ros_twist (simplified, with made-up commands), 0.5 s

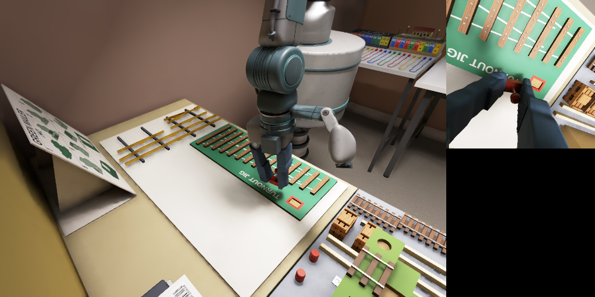R 427 319 740, -7 15 -99, -37 91 17, 22. Base. Camera 744 575 1126, -43 -67 -60, -83 56 -2

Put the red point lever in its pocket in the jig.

twist: {linear: {x: -0.030, y: 0.088, z: -0.021}, angular: {x: -0.01, y: 0.00, z: -0.38}}
gripper: {position: 0.018}
cmd_vel: {linear: {x: 0.000, y: 0.000}, angular: {z: 0.000}}
